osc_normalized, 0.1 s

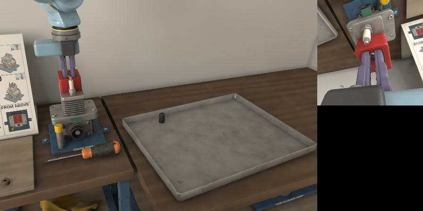R 557 -196 206, 0 0 -100, 6 100 1, 8. Base. Camera -201 -146 507, 81 -33 -48, -36 -93 3

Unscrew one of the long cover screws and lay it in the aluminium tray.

[0.000, 0.000, 0.000, -0.002, -0.001, 0.054, 1.00, 0.000, 0.000, 0.000]
